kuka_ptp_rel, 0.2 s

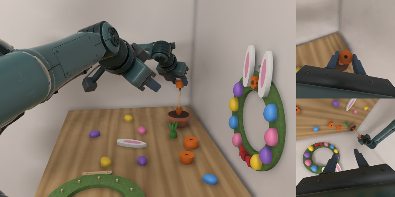R joints 131 63 -110 124 -86 39 -129, 470 -129 1133, 60 59 -54, -44 81 39, 51. L joints 90 21 -86 54 44 -80 -104, 723 274 995, 55 45 -70, 65 -76 1, 40. Torso joints 344. Base. Camera 290 -760 1317, 26 91 -33, 96 -28 0

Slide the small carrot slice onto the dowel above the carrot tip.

R: PTP_REL {A1 -0.03, A2 0.03, A3 0.00, A4 -0.02, A5 0.03, A6 -0.01, A7 -0.07}
L: PTP_REL {A1 -0.37, A2 -0.15, A3 -0.06, A4 -0.23, A5 -0.21, A6 0.32, A7 0.19}
L: GRIP(34.9)
